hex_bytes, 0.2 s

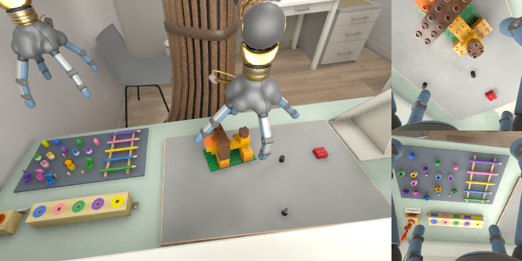R -438 326 566, 0 100 0, 83 0 -56, 195, tips 0 -110 179, 109 0 179, 0 109 179, -109 0 179. L 111 438 422, -1 100 0, -26 0 97, 164, tips 0 94 179, 146 0 158, 0 -90 179, -146 0 157. Base. Camera 595, -6 71 70, 100 9 0

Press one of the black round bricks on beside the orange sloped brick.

80080080080080080000080080080080080080080080080080080080070E7B581D7FB7EB7EA3D98007C2801800800800800857800800800800800800800
